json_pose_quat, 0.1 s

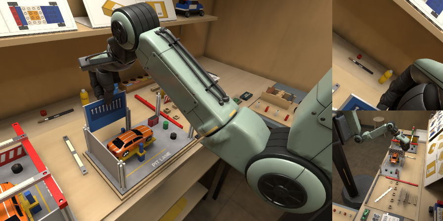R 469 -317 999, 4 -8 -100, 63 -77 8, 0, tips 18 46 148, 30 63 150, 8 65 150, -14 52 67. Base. Camera 326 148 1292, -6 -82 -57, -100 2 8
{"arm": {"position": [0.469, -0.317, 0.999], "rotation": [0.042, 0.941, 0.336, 0.004], "gripper": 0.000, "thumb": [0.018, 0.046, 0.148], "index": [0.030, 0.063, 0.150], "middle": [0.008, 0.065, 0.150], "ring": [-0.014, 0.052, 0.067]}, "base": [0.000, 0.000, 0.000]}

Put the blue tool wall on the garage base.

{"arm": {"position": [0.469, -0.317, 0.975], "rotation": [0.043, 0.941, 0.336, 0.004], "thumb": [0.019, 0.050, 0.147], "index": [0.030, 0.059, 0.149], "middle": [0.008, 0.063, 0.149], "ring": [-0.013, 0.052, 0.068]}}
